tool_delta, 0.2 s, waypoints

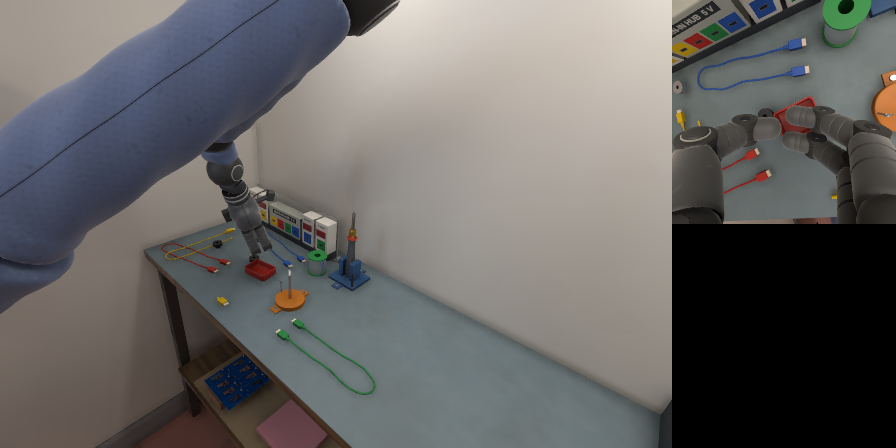R -191 477 820, 15 91 38, 45 28 -85, 2, tips 0 -14 158, 15 11 160, -15 9 160. Base. Camera 1354, 2 45 89, 100 -4 0

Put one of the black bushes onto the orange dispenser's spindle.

R499500500500499504513t500492501i500511500m500513500 B500500500
